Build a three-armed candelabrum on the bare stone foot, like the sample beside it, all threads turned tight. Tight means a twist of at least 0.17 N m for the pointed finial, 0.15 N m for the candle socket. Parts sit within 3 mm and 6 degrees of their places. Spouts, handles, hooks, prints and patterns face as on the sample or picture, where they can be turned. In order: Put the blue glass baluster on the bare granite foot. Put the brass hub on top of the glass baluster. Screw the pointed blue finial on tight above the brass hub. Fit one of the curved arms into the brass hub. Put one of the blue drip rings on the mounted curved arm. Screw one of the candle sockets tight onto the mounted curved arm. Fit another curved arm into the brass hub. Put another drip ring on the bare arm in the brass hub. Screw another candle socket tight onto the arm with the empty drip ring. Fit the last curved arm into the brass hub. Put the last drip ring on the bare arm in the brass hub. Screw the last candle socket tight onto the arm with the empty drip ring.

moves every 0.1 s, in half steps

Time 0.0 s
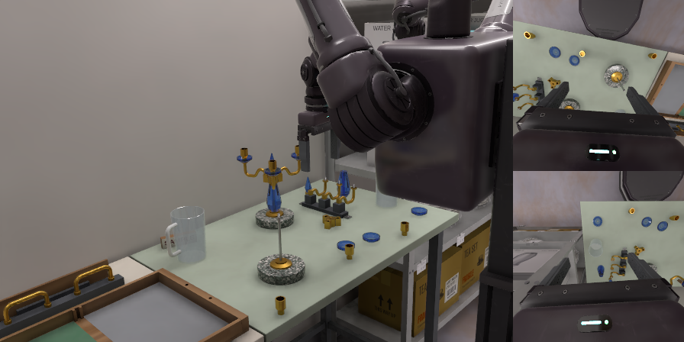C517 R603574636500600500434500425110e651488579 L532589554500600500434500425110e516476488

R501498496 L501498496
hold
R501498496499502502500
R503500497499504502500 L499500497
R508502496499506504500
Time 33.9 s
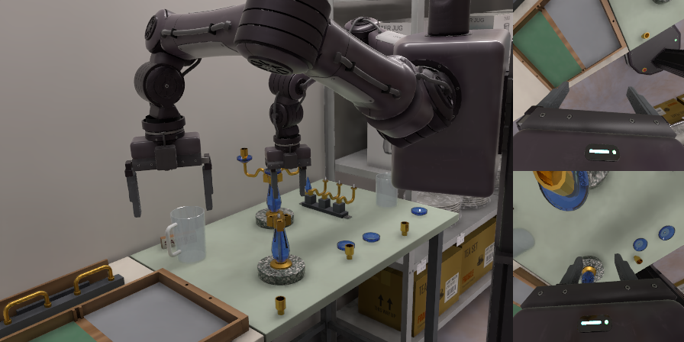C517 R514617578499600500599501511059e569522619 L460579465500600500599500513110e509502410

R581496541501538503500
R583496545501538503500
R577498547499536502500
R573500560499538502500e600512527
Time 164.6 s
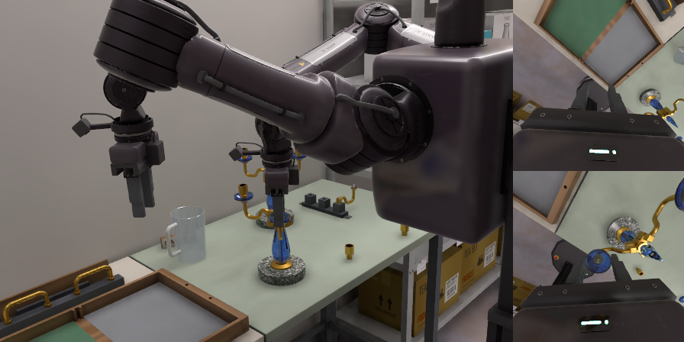C517 R505610521500600504508496600046e564512556 L446580470501600500515499599035e472503401

hold
R502498500
hold
R504500501
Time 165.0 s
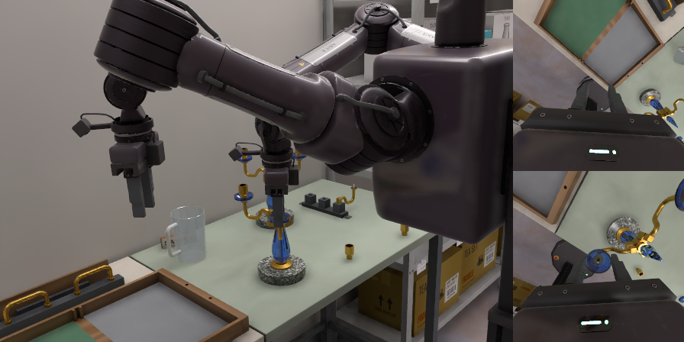C517 R505610521500600504508496600046e564512555 L446580470501600500515499599035e471503401

hold
hold
hold
R502500500500500500516
hold
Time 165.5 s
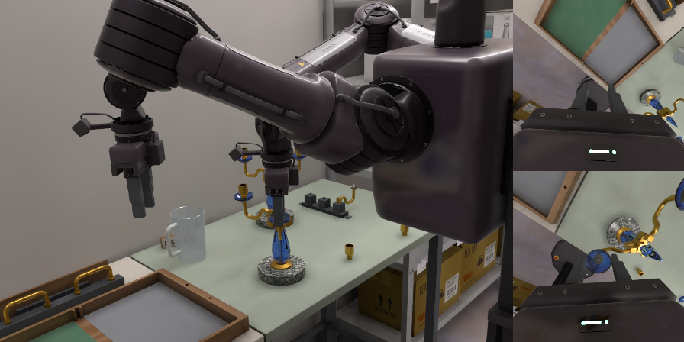C517 R505610521500600504508496600046e564512556 L446580470501600500515499599035e471503401

R504500501
hold
hold
R502482499
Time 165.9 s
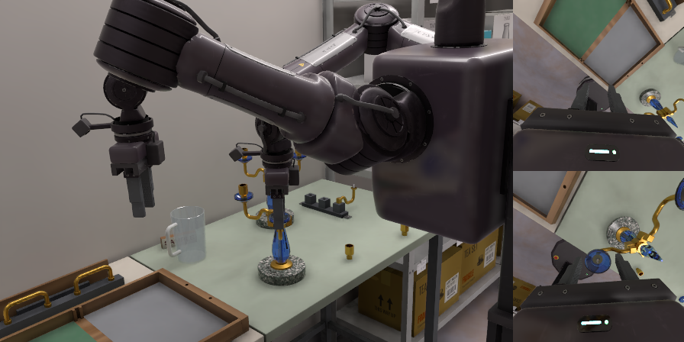C517 R505610522500600504508496600062e564513556 L446580470501600500515499599035e472503401

R502464499
R509460504e512470495
R518466511e519462497
R537478532498498500500e537472516
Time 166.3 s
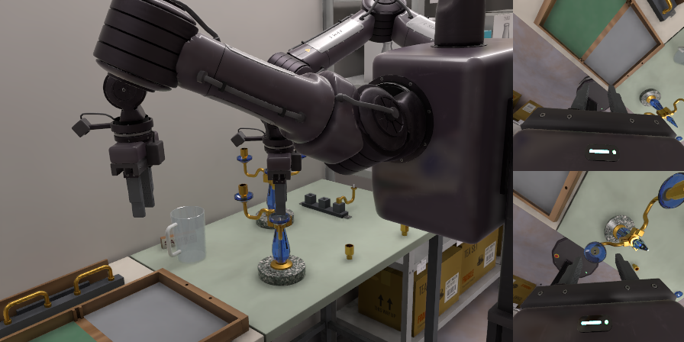C517 R507602523500600504508496600062e568506555 L446580470501600501515499599035e472503401

R561494552498496500500
R575516564498496500500
R579538571498496500500
R574558566498494500500
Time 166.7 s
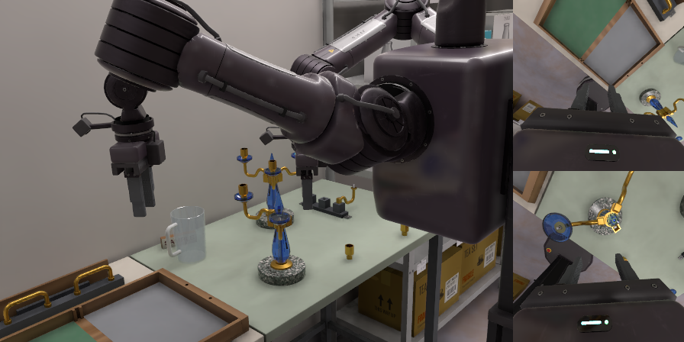C517 R524607538500600502504498600062e583506566 L446580471501600500515499599035e472504401

R568572558
R566580556500496500500
R566580556498494500500
R563576555
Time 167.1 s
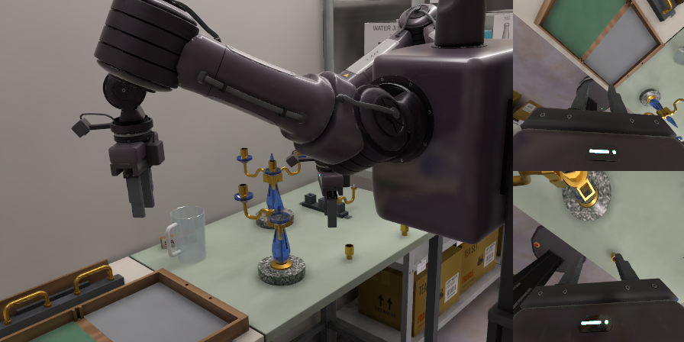C517 R536623549500600501500499600062e595515574 L446580470501600501515499599035e472504401

R559570552500496500500e551558527
R551560544500496500500e555568526
R541548535e549562518
R531534526500498500500e533542508
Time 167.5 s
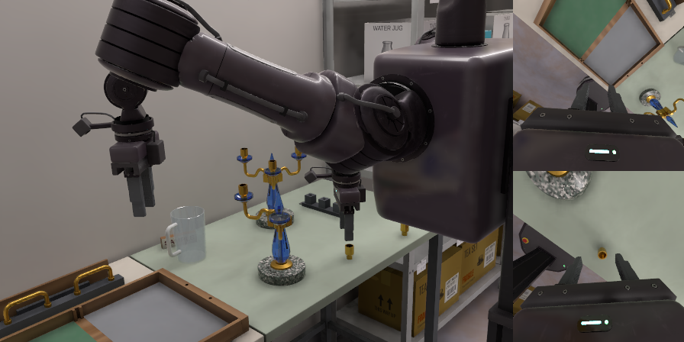C517 R548638560500600500498500600062e607528580 L446580471501600500515499599035e472504401

R521522516
R511510507
hold
hold
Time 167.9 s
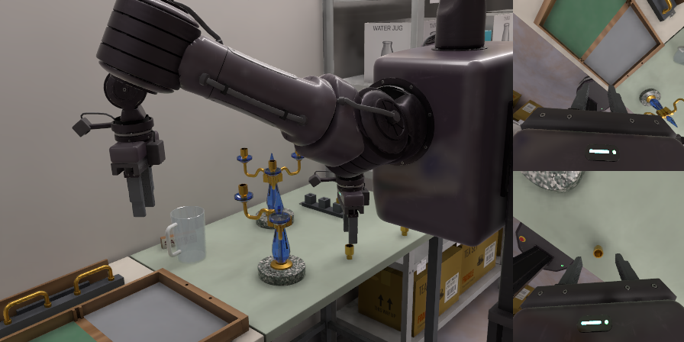C517 R550640562500600500497500600062e610531580 L446580470501600501515499599035e472504401

R500514500500500500482 Le495488505
R500530500e495530503
R500538500e493542502
R502538500e492530500
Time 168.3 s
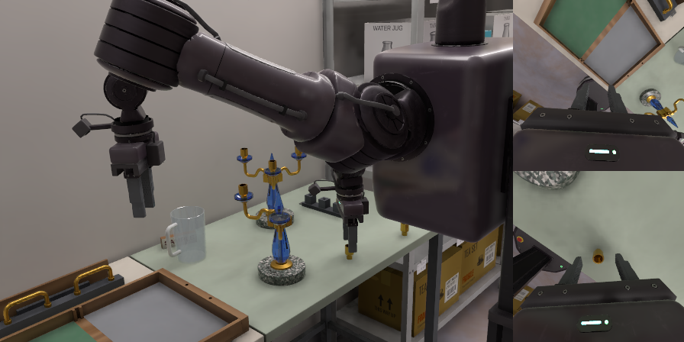C517 R549647562501600500497500600062e609536580 L446580471501600501515499599035e471503401

R500528500500500502500e488512499
R502522499
R500508498
R502502499
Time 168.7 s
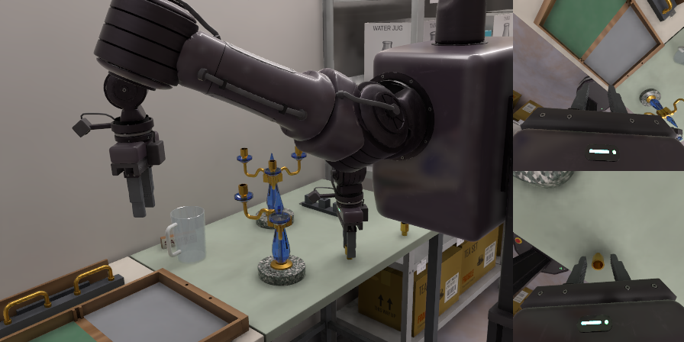C517 R549651562500600500497500600044e607538580 L446580470501600500515499599035e471503401

hold
hold
R502500499500500500474
hold
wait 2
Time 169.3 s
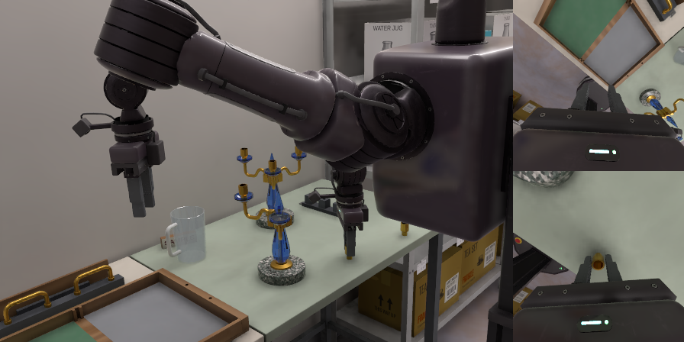C517 R549651562500600500497500600022e607538580 L446580470501600500515499599035e471503401

hold
hold
R500494500
R500480498500500500494
R499462496
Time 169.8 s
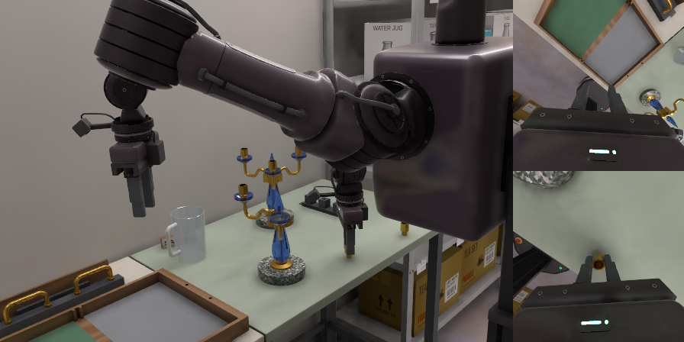C517 R549649562500600500497500600022e607537580 L446580471501600500515499599035e471503401

R487446486
R471434474502498500500
R460424461502496500500
R451416451500496500500
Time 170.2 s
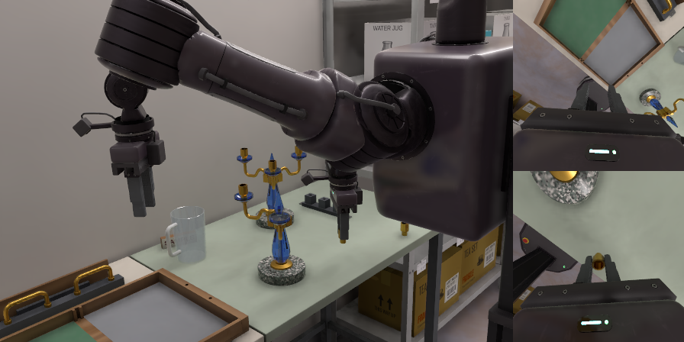C517 R543635557500600501496499600022e604531580 L446580471501600500515499599035e471503401

R445414447500496498500
R444414445502496499500e432452477
R440418444502496500500e432434468
R440420442500496500500e433424456
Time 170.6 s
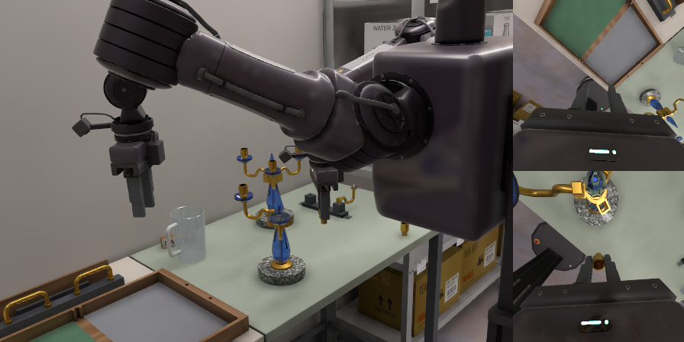C517 R530616544500600502493498600022e591519575 L446580470501600500515499599035e471503401

R440420442500496500500e438430451
R440422442500494500500e441436446
R438436441e441446440
R440456444502496500500e440466442
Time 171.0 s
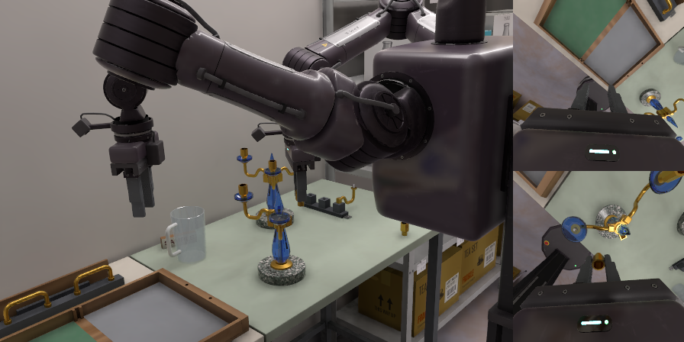C517 R516600531501600502489498599022e577505563 L446580470501600500515499599035e471503401

R447478450
R455498458500498502500
R474514473500498502500
R491518487
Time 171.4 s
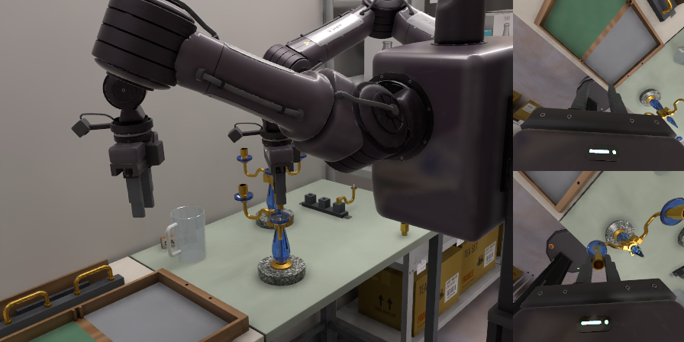C517 R506599522501600503487497599022e567504554 L445580470501600501515499599035e471503401

R499510496
hold
R504498501
hold
hold
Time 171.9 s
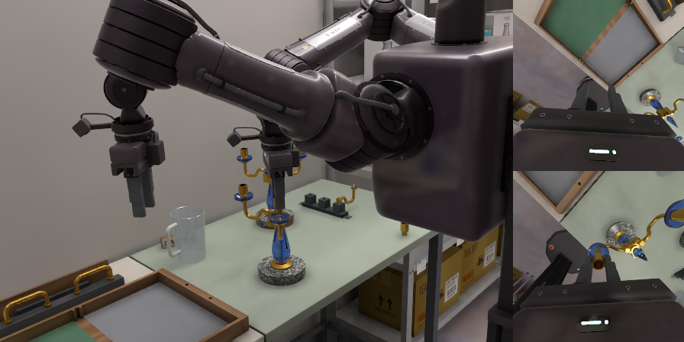C517 R505600521500600503487497599022e566505554 L446580470501600500515499599035e471503401

hold
hold
R504498501
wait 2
R504500501
R504504501
R502508499
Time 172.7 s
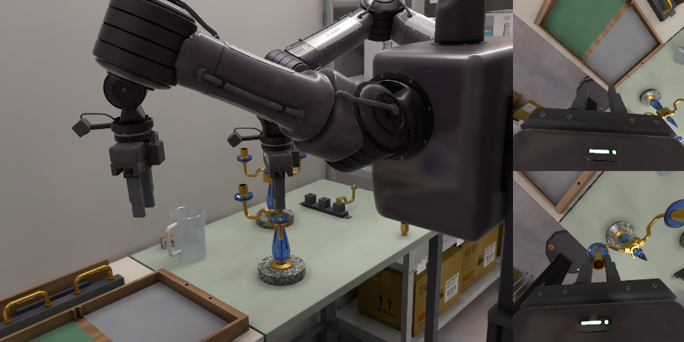C517 R505601522500600503487497599022e566505554 L446580470501600500515499599035e471503401

R502508499
R502508499
R504510501
R504510501
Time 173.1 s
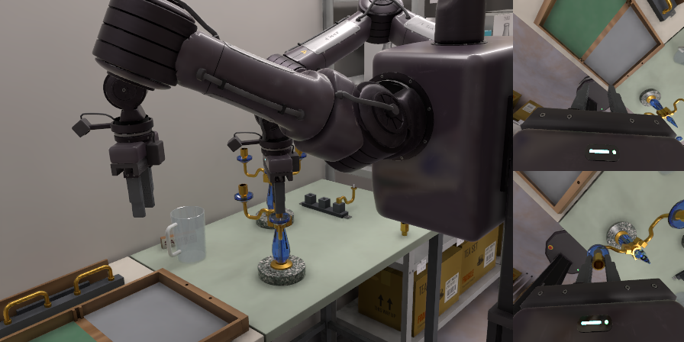C517 R505603522500600503487497599022e566507554 L446580470501600500515499599035e471503401

R502508500
R503508503
R502504500
R504498501
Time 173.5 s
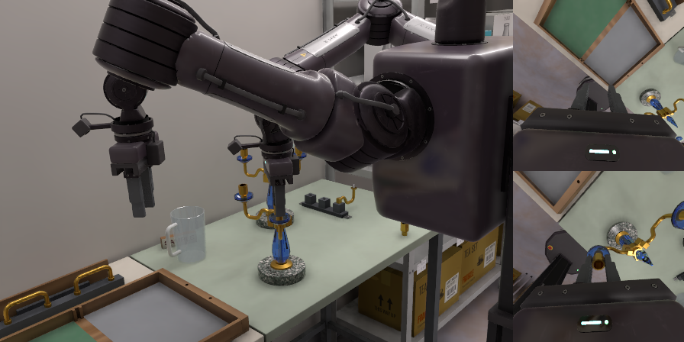C517 R505605521500600503487497599022e565508554 L446580470501600501515499599035e471503401

hold
hold
hold
hold
hold
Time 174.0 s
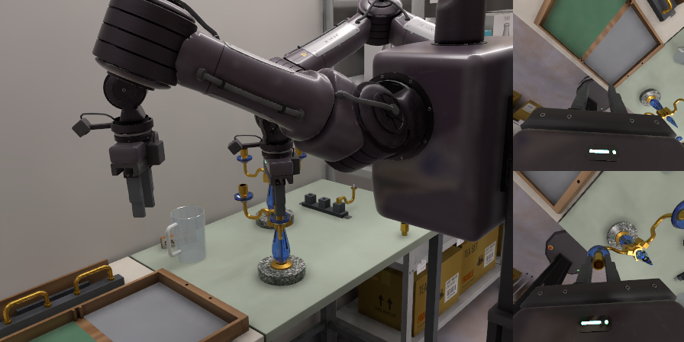C517 R505605521500600503487497599022e565508555 L446580470501600500515499599035e471503401

R502498500502542500500
R502498500501584502500e496510501
R503498503501596502500e498504500
R504498501501596502500e498506501
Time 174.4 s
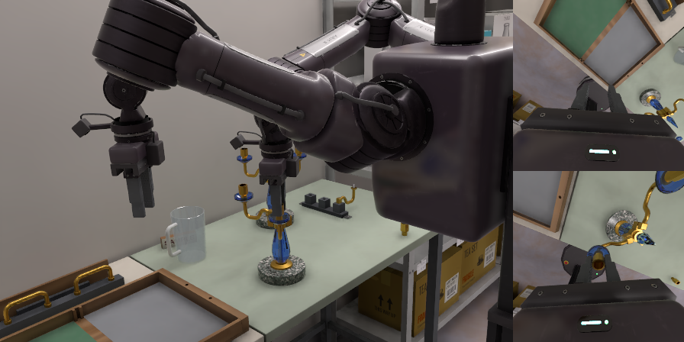C517 R505605521500600503537497593022e565509555 L446580470501600500515499599035e471503401

R504500501501598502500e497500497
R504500501501598502500e497498497
R504500501501598502500e497496495
R503500503501598502500
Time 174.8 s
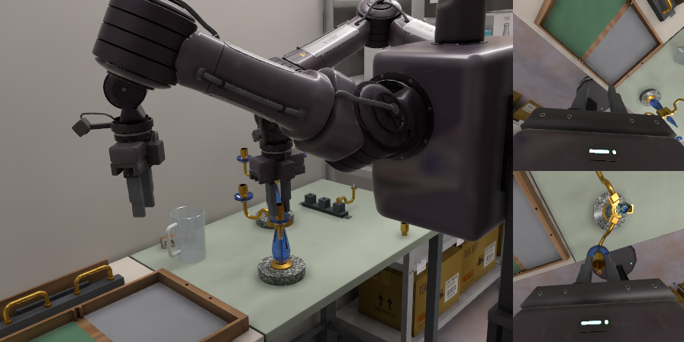C517 R505605521500600502591499542022e565509555 L446580470501600501515499599035e471503401

R503500503501598502500e497502497
R503500503501598502500e497500497
R504500501501598502500e495498495
R504500501501598502500e495502497
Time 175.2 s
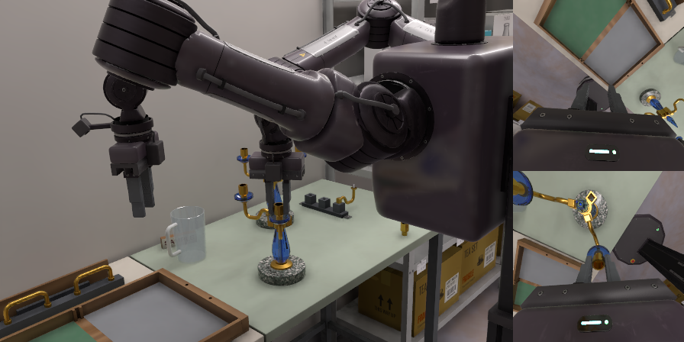C517 R505605521500600502598500478022e565509555 L446580470501600501515499599035e471503401

R504500501501598502500e495498495
R503500503501598502500e497502497
R503500503501598502500e497502497
R503500503501598502500e497502497
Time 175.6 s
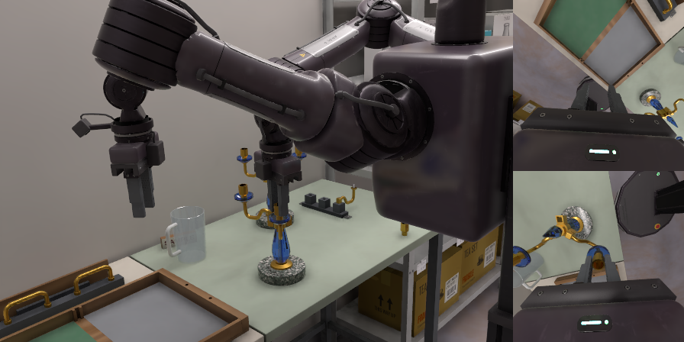C517 R505605521500600503556502417022e565509555 L446580470501600500515499599035e471503401

R504500501501598502500e496506499
R504500501501598502500e497502497
R504500501500598502500e498506501
R504500501500592502500
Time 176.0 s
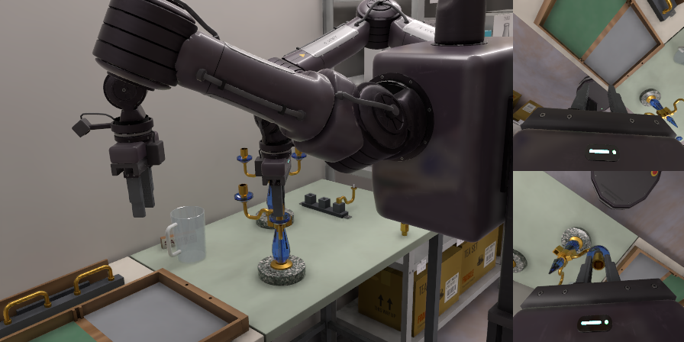C517 R505605521500600503474503404022e565510556 L446580470501600501515499599035e471503401

R504500501500556502500
hold
R504500501500502500500
hold
R504500501500500500510
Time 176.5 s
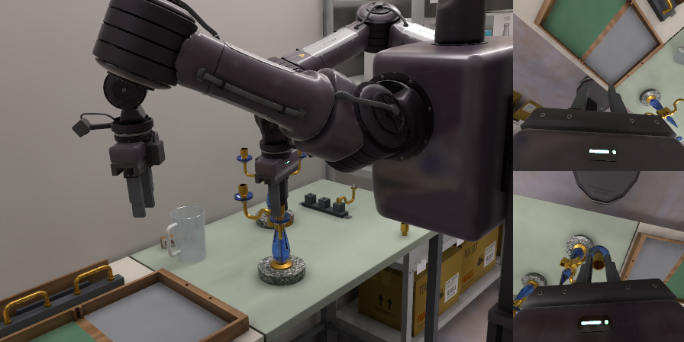C517 R505605521500600503451503413022e565512557 L446580470501600501515499599035e471503401

R504500501500500500509
hold
hold
hold
hold
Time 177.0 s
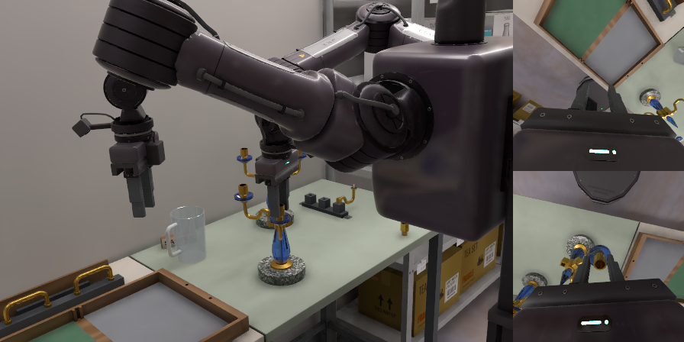C517 R505605522500600503451503413031e565512557 L446580471501600500515499599035e471503401

R502498499500492500500
R502498499500454498500
R502498499500414498500e498476485
R502498499499398498500
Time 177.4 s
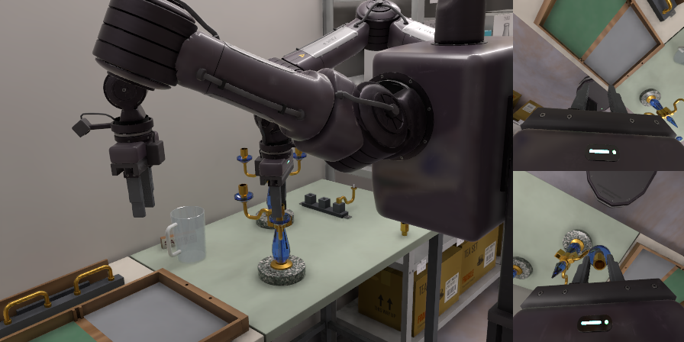C517 R505605522500600503483503401031e565509555 L446580470501600500515499599035e471503401

R504498501499394498500
R504498501500394498500e499472481
R502498500500394498500
R502498499501394496500
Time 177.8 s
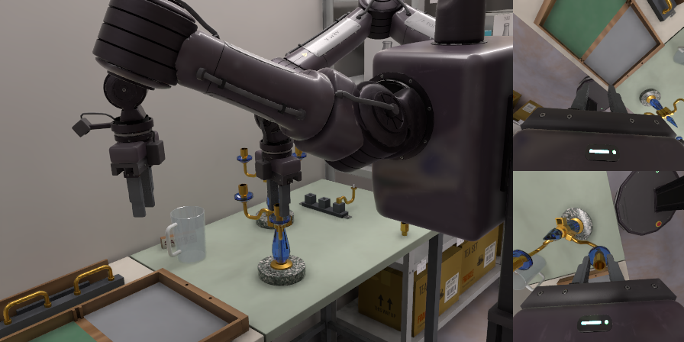C517 R505605522500600503561502421031e565503552 L446580470501600500515499599035e471503401

R502500499501394496500e498472475
R504498501499394498500
R504498501499394498500
R504498501500394498500e497472470
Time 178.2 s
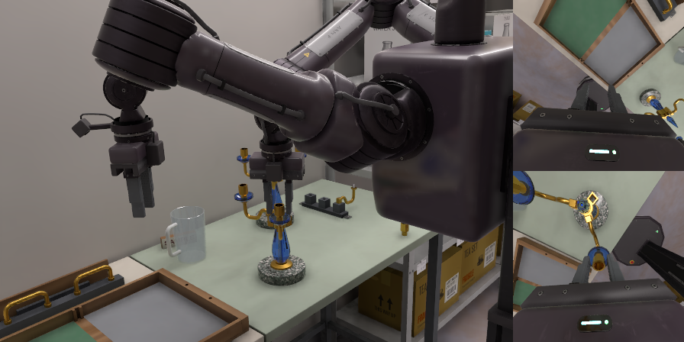C517 R505605522500600503600500490031e566497547 L446580470501600500515499599035e471503401

R502498499501394496500
R502498499499394496500
R502498500499394498500e500476469
R504498501499394498500
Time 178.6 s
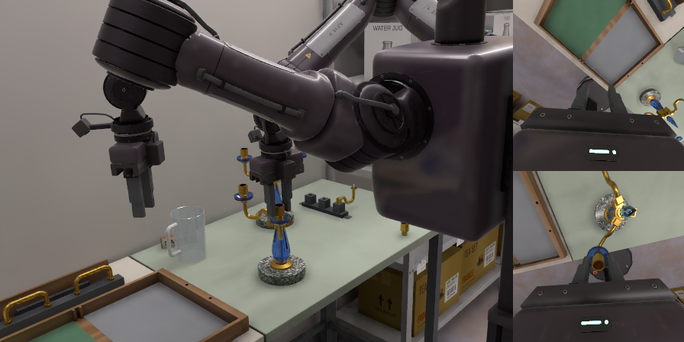C517 R505605521501600503581498558031e566491540 L446580470501600501515499599035e471503401

R504498501500394498500e497490481
R502498499500394498500e497500497
R502498500499394498500e496502499
R502500500499394498500e496504499
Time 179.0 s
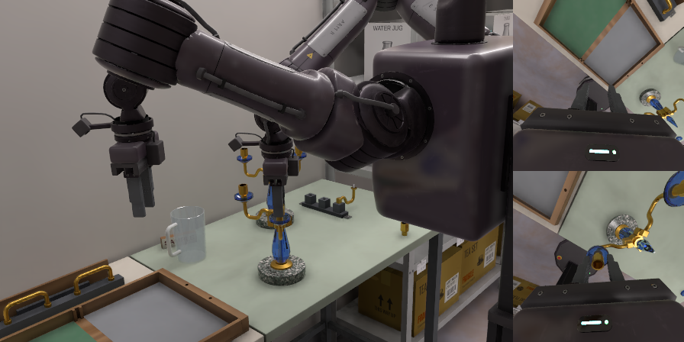C517 R505605522500600503502497600031e566489538 L446580470501600501515499599035e471503401

R502500500500394498500e498506501
R504498499501394496500e497502497
R504498499499394496500e497500495
R502498499499392498500e496502499
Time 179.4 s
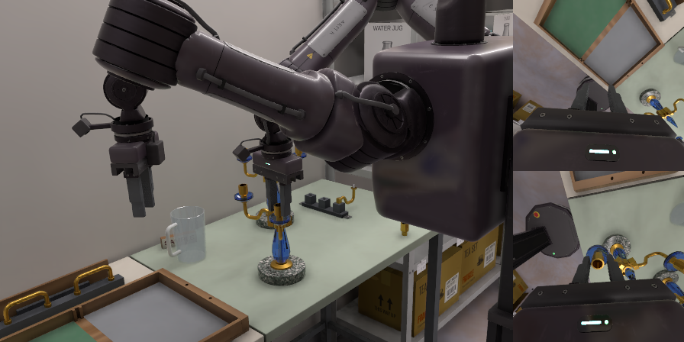C517 R505605522501600503428498570031e566489537 L446580470501600500515499599035e471503401

R502498500499394498500e498504501
R504498501501394496500e496504499
R504498501501394496500e496502499
R502498499499394498500e497500497
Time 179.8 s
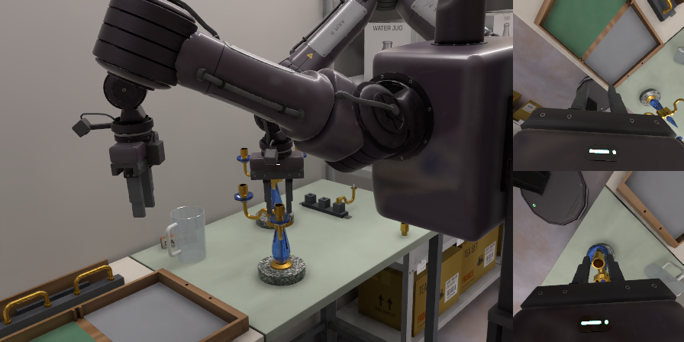C517 R505604522501600503400500505031e566489537 L446580470501600500515499599035e471503401

R502500499499400498500e498500493
R504500501500438498500
hold
R502498499
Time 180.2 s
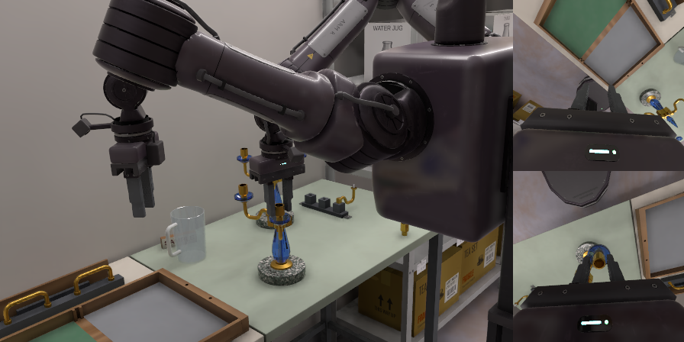C517 R505605522501600503414502449031e566488536 L446580470501600500515499599035e471503401

hold
hold
hold
R504498501500500500487
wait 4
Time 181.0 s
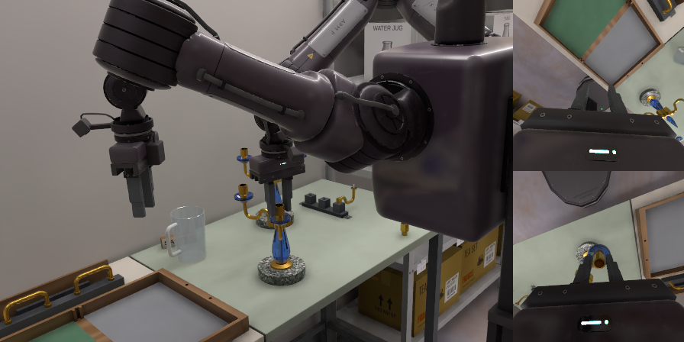C517 R505604522501600503414502450022e566488536 L446580470501600500515499599035e471503401

hold
R502500499500500500493
hold
R502500499500522502500
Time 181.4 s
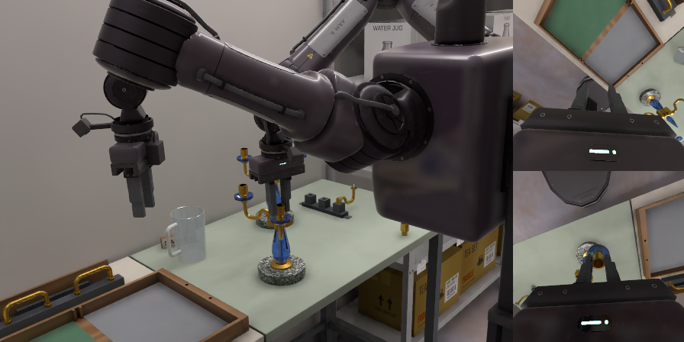C517 R505604522501600503414502450022e566488536 L446580470501600500515499599035e471503401

R502498500499566504500
R504498501499594504500
R504498499499602504500
R502500499499602504500
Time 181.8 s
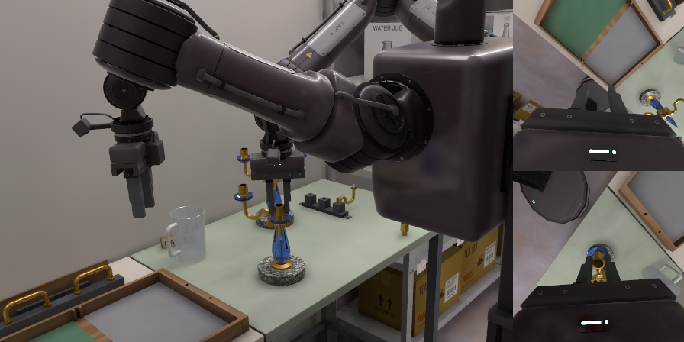C517 R505605522500600503401500510022e566492542 L446580470501600500515499599035e471503401

R502500499500602502500
R502500499500602502500
R504500501499602504500
R504500501499602504500
